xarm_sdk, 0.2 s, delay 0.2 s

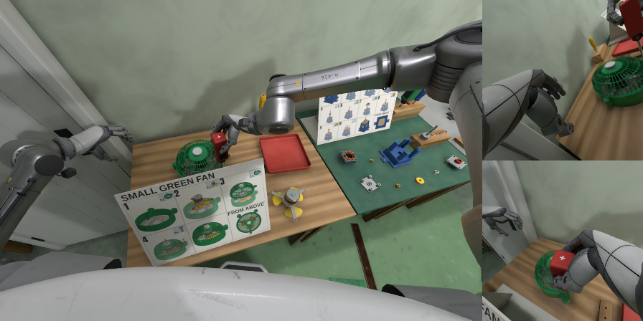R 514 114 245, -30 51 -80, 87 50 -1, 36, tips 14 24 134, 25 76 135, 7 76 136, -12 75 131. L 500 459 203, 31 -15 -94, -85 39 -35, 64, tips 12 -11 134, 25 -91 135, 6 -91 135, -11 -91 131. Base. Head 5 56. Camera 127 9 731, 56 4 -83, 8 -100 0
right.set_servo_cartesian([513.9, 113.7, 245.5, -179.6, -36.6, 119.8])
right.set_gripper_position(293)
right.move_thumb(14.2, 23.7, 134.1)
right.move_index(25.5, 75.5, 135.1)
right.move_middle(6.6, 75.7, 135.6)
right.move_ring(-11.5, 75.5, 131.4)
left.set_servo_cartesian([499.7, 459.0, 202.6, -159.7, -0.1, -114.6])
left.set_gripper_position(522)
left.move_thumb(12.1, -10.9, 133.8)
left.move_index(24.7, -90.8, 135.3)
left.move_middle(6.4, -90.7, 135.3)
left.move_ring(-11.2, -90.9, 131.3)
base.move(0.0, 0.0, 0.0)
head.move(4.7, 55.6)

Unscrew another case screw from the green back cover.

right.set_servo_cartesian([513.9, 114.9, 237.5, -179.6, -36.5, 119.8])
right.set_gripper_position(169)
right.move_thumb(18.2, 65.7, 118.1)
right.move_index(22.9, 51.9, 127.2)
right.move_middle(6.1, 61.8, 131.1)
right.move_ring(-11.5, 68.7, 129.6)
left.set_servo_cartesian([499.8, 458.6, 202.6, -159.7, -0.1, -114.6])
left.set_gripper_position(525)
left.move_thumb(12.0, -10.4, 133.8)
left.move_index(24.7, -90.9, 135.3)
left.move_middle(6.4, -90.9, 135.3)
left.move_ring(-11.2, -91.0, 131.2)
head.move(4.8, 55.5)
